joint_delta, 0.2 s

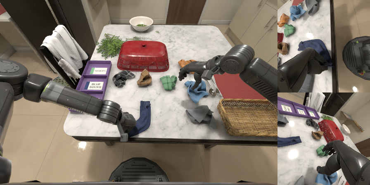R joints 52 60 -48 113 69 -67 11, 464 -232 207, 0 0 -100, 82 57 0, 57, tips 15 11 124, 21 82 125, 4 83 125, -13 83 122, -27 85 109. L joints 84 30 -123 120 49 -49 47, 290 68 30, -17 27 -95, -48 82 32, 0, tips 14 -39 126, 22 -53 126, 3 -51 125, -13 -47 122, -28 -49 109. Torso joints 321. Base. Head 0 52. Camera 77 -1 644, 60 0 -80, 0 -100 0

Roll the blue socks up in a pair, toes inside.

R501500501500501499500499t500500500i500500500m500500500r500500500l500500500 L535433492458625462467500t505462482i496523490m501509495r500501499l500500500 T499 B500500500 E499499
